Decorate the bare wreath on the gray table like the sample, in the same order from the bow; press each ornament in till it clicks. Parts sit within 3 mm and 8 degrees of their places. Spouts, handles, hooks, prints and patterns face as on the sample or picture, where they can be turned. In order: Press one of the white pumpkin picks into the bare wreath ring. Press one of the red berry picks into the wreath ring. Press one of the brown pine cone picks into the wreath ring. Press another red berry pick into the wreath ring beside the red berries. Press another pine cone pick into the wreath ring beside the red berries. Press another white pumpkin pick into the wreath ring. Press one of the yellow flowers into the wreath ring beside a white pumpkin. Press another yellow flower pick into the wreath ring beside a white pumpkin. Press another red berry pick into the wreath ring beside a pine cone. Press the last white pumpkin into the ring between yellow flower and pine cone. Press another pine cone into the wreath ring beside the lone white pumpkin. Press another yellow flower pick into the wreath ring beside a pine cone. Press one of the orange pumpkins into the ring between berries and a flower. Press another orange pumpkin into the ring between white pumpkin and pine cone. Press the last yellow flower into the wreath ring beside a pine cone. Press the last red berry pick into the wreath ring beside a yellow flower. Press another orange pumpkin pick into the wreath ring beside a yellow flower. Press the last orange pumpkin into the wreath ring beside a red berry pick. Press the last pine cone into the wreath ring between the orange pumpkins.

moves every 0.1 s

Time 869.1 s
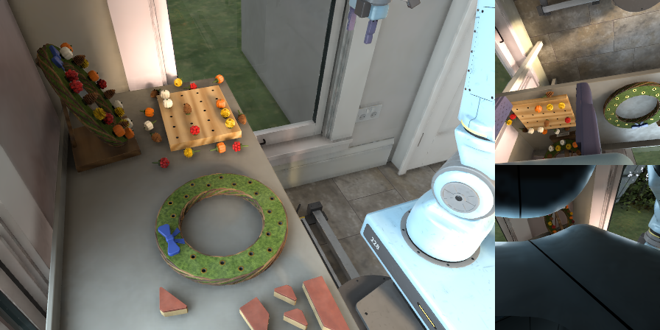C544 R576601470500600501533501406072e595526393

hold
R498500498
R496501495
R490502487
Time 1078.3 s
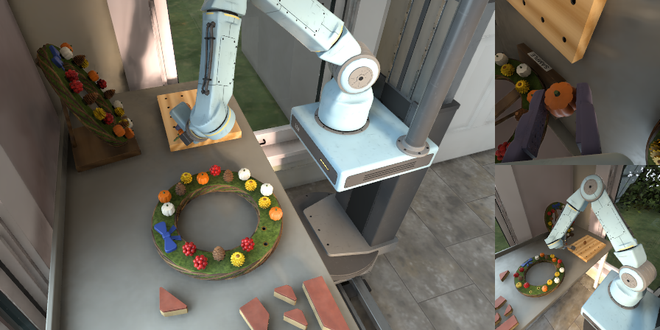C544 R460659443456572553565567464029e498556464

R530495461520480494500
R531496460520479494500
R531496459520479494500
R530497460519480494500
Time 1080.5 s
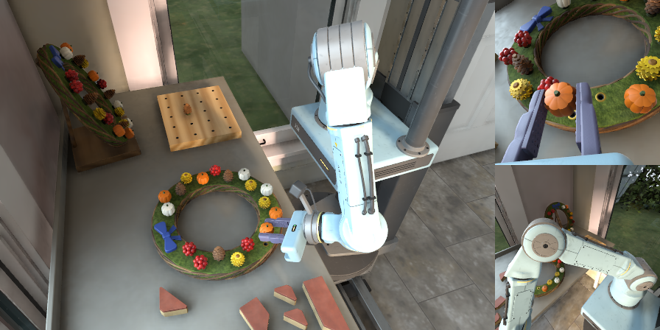C544 R511662373413537533535499594029e542572397

R500502499
R500504498
R500505498
R500506499
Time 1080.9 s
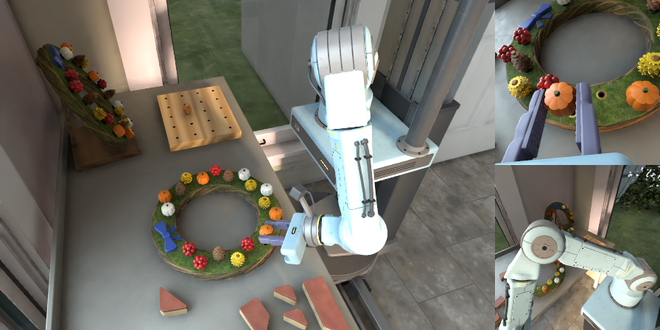C544 R511663373413537533535499594029e542574396

R500506500
R500506500
R500505500
R500505500
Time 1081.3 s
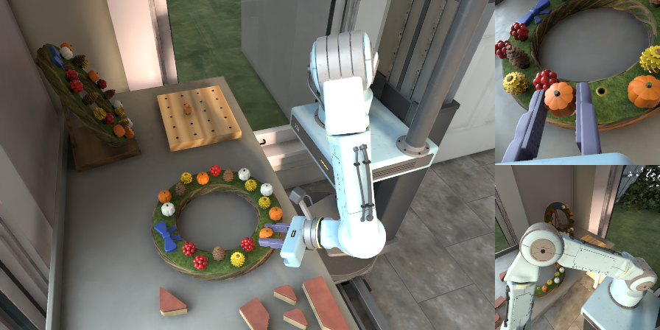C544 R511665373413537533535499594029e542576395

R500506500
R500506499
R500506499
R500506500
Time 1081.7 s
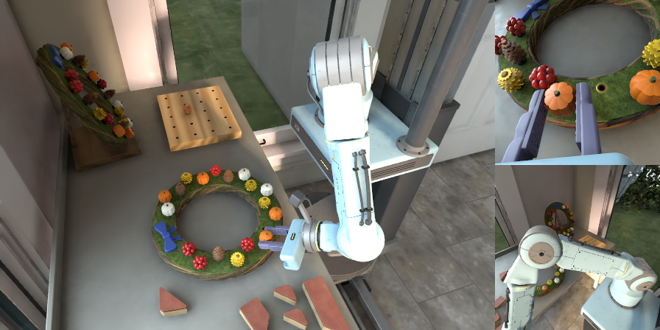C544 R510668373413537533535500593029e542578394

R500506500
R500505500
R500505500
R500506500
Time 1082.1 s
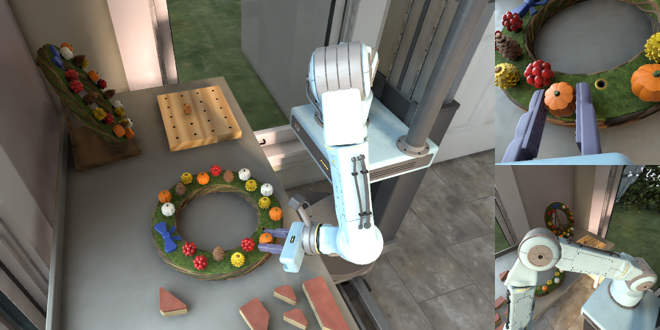C544 R511670373413537533535500594029e542580393

R500507500
R500510500
R500501499
hold
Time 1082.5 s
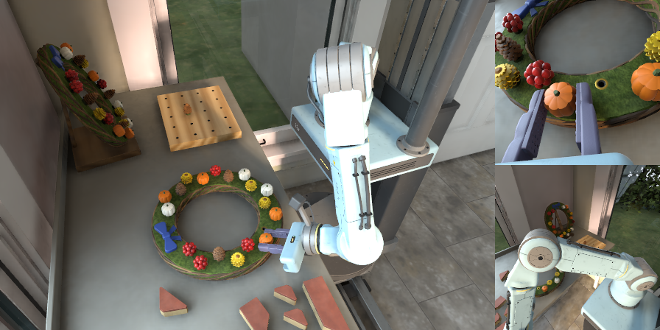C544 R511670373413537533536500593030e542580393

R500500500
hold
hold
hold
R500500500500499499510
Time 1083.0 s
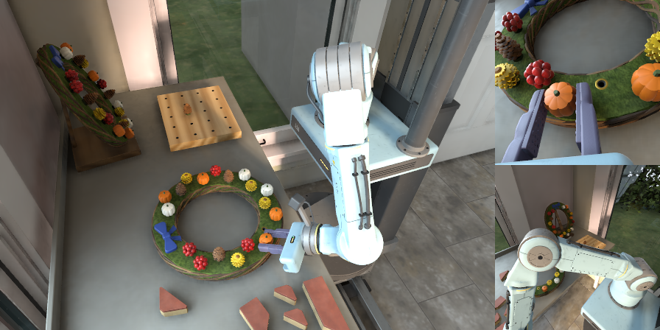C544 R511670373413537533535500593029e542580393

R500501500500499499507
hold
R500500500
hold
R500499502
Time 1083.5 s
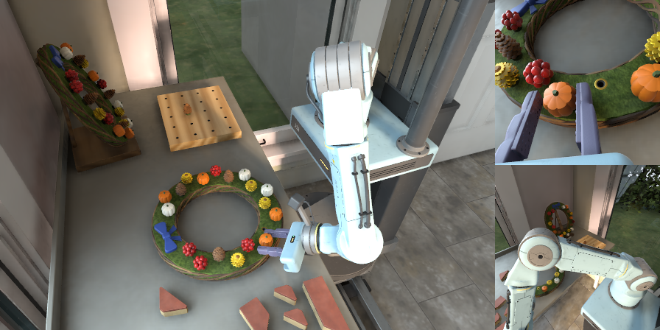C544 R511670373413538532535500594037e542579393

R500498502
R500494501
R500488502500501500500
R498477506500502500500
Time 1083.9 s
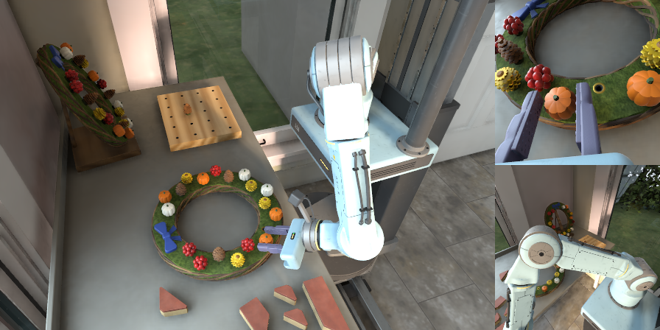C544 R511668374413538533535500594037e542577394

R493471514499505499500
R484477531497511498500e480475524
R475485546495516497500e469478530
R472490553494518497500e466481533
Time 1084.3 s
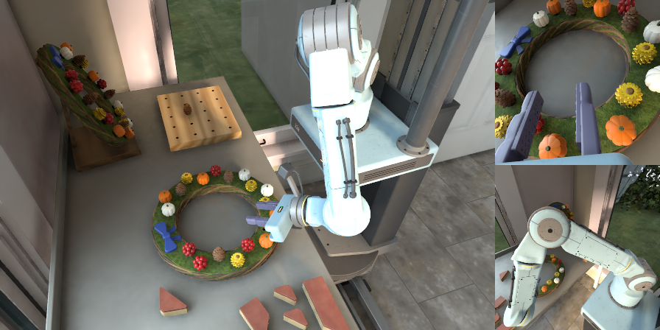C544 R504658386420542544549503587037e535566405

R474493552494518497500e468483534
R473495552494519497500e469485535
R473496552494519496500e470486537
R473497553495518496500e472487539
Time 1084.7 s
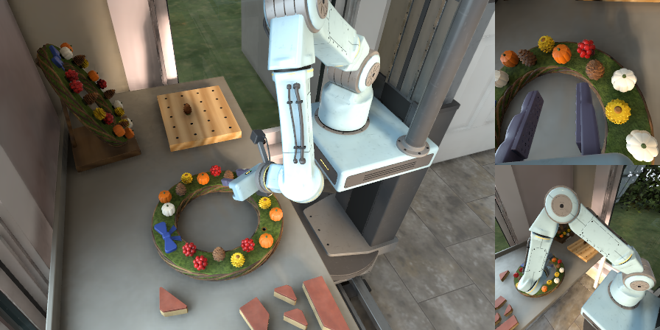C544 R492655410437550560572507569037e521559421

R474499552495518497500e475489540
R474499552494518497500e477491541
R473499552494518497500e478491542
R474500552494519496500e480493542
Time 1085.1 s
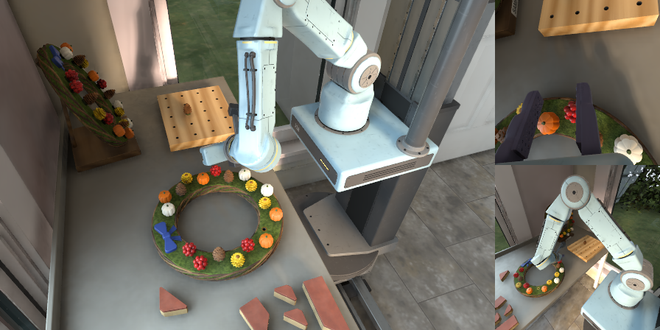C544 R483655430455557568586508550037e510554438

R474502551494519496500e482495542
R474502552494518497500e484497542
R474503553494518497500e485499541
R475504551495518497500e486502539
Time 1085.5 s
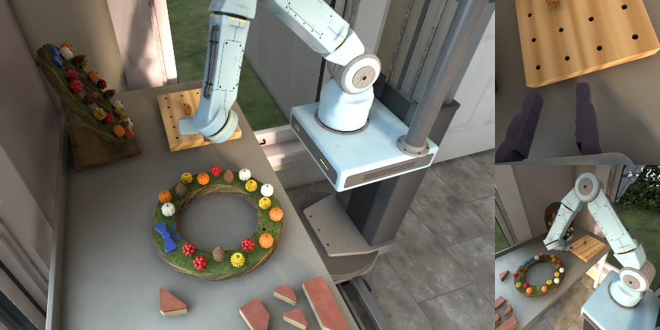C544 R470656455481566572598506520037e503553457

R475505551495518497500e486505539
R476507550494517496500
R477509548494516497500
R480512543496514498500
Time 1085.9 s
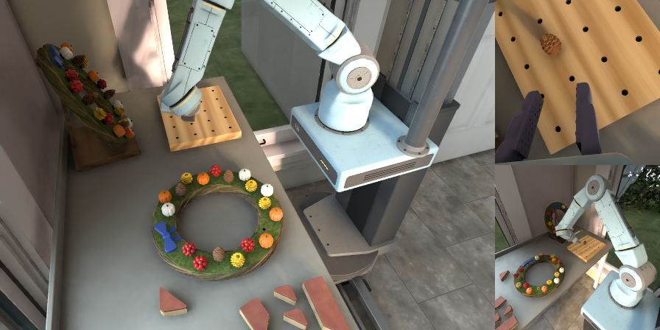C544 R459659478504573568600502493037e497556473

R486513532497510498500
R493511519498505499500
R498508509499502500500
hold
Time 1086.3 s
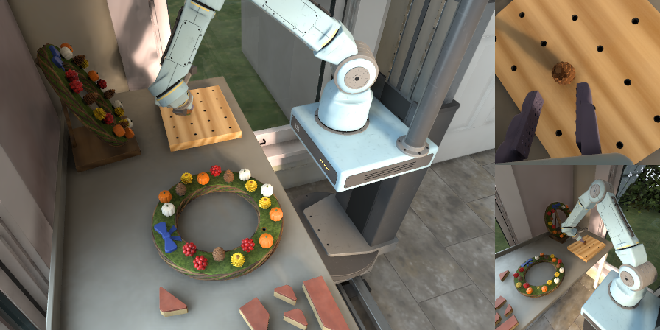C544 R456663488512575565599500483037e494560479

hold
hold
R501506505501500500500
R501513511
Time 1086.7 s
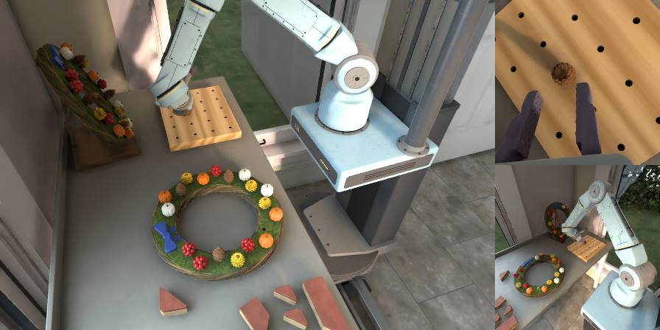C544 R456664488512575566598500483037e493561479

R501515512501500500500
R502513511e494508508
R502510509
R501508508
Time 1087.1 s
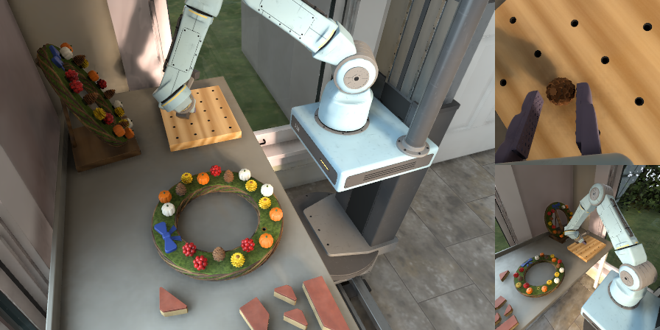C544 R457670493512574566598500482037e491565482

R499504504
R498501501
hold
hold
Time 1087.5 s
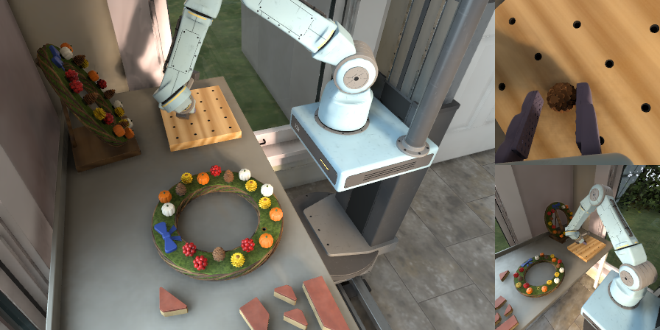C544 R456671494512574566598500483037e490565483

R500500500500500500463
hold
hold
hold
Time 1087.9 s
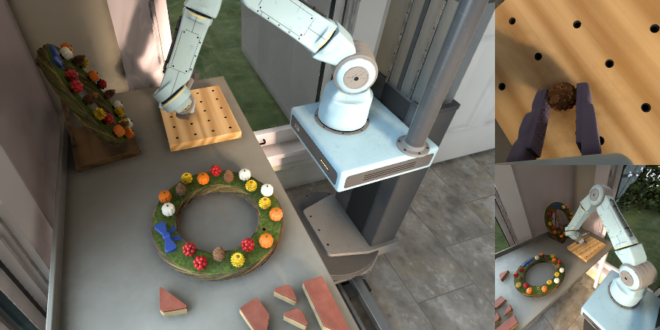C544 R456671494512574566598500483027e490565483

hold
hold
hold
hold
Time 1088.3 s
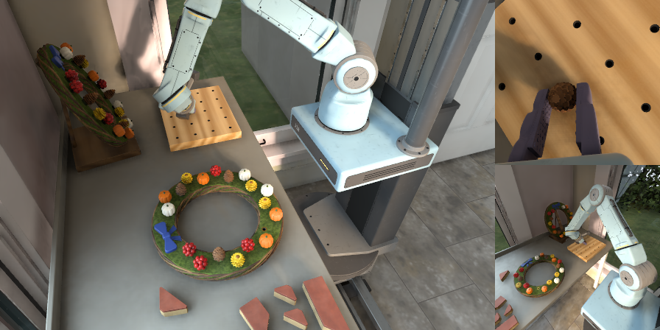C544 R456671494512574566598500483026e490565483

R500496500
R500490500
R502478498
R504469492
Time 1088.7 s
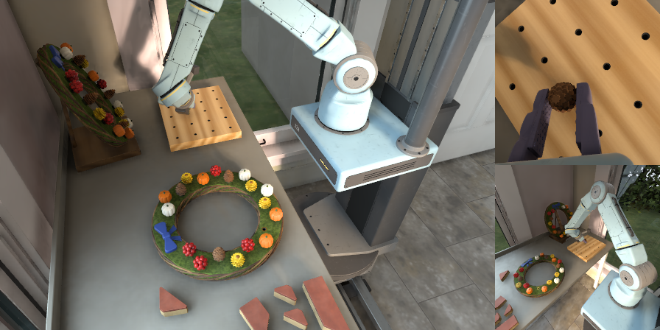C544 R457664494512574566598500483026e493562482

R513468475
R521475458e516481482
R526482449
R528487447
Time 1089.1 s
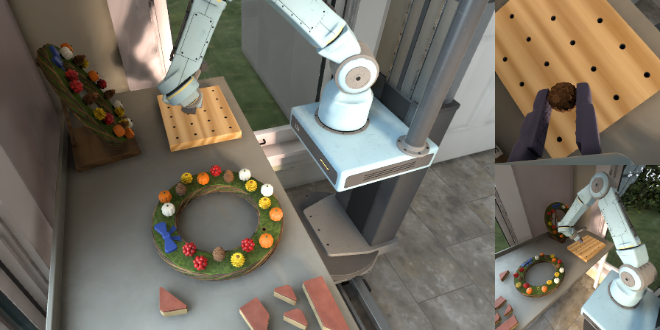C544 R464655478511574566599500483026e500553475

R529492446
R528494445
R528495446e504501474
R528496446
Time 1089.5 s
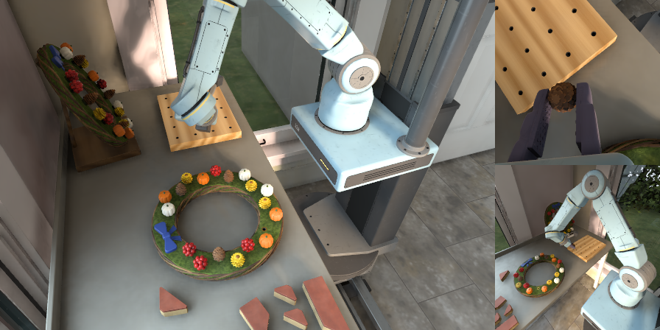C544 R476652455511574566599500483026e503552463

R528498446
R528499446500501500500
R528500446
R528502446e502512468
